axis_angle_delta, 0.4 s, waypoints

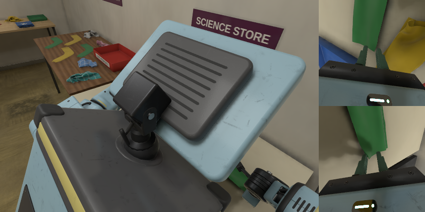R 514 -194 35, 49 -1 -87, 87 -2 49, 27. L 503 46 33, 47 -2 -88, -88 3 -47, 25. Base. Camera 0 -194 714, 53 58 -62, 75 -66 2

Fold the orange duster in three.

right position: -1.4 0.0 5.7; rotation: 0.03 1.00 0.01 13.9
left position: -0.2 1.2 5.5; rotation: 0.05 1.00 0.00 12.8; gripper: 2.8
base: 0.0 0.0 0.0
